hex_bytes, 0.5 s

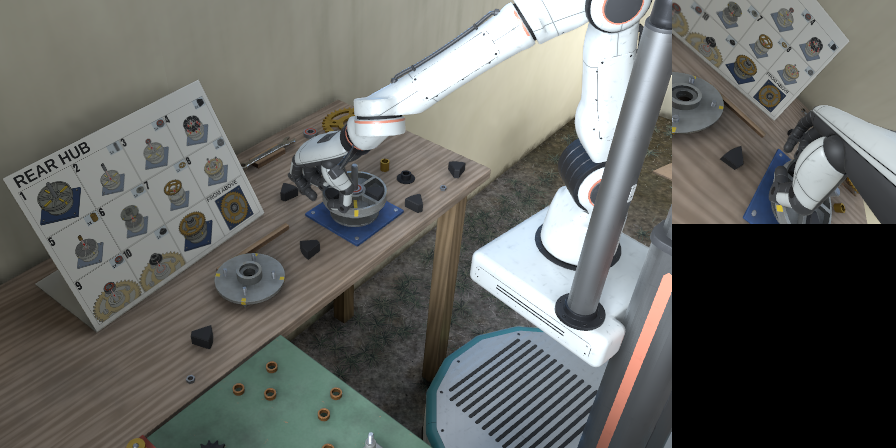R -38 884 1133, 6 100 8, -79 0 61, 15, tips 24 41 155, 24 92 157, 9 62 106, -14 57 94, -31 56 83. Base. Camera 957, -1 64 77, 100 1 0

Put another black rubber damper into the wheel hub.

9A373686E884589B87E3B800800800800800800800800800800800800800800800800800800
